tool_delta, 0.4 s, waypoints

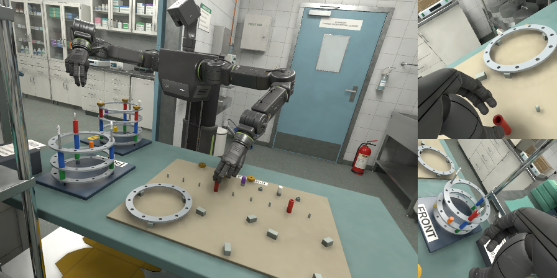R -439 141 859, 0 100 0, 19 0 -98, 30, tips 12 18 105, 20 61 105, 6 60 105, -8 34 55, -18 33 50. L 76 338 643, -25 97 9, 33 0 94, 23, tips 12 -22 105, 20 -58 105, 5 -57 105, -8 -34 55, -18 -33 50. Base. Camera 400, 4 33 94, 99 -13 0

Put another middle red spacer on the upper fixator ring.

R500500500500500500501t500501500i499500500r500500500l500500500 L499499517501500499501t500499500i500500500m500501500r500500500l500500499 B500500500
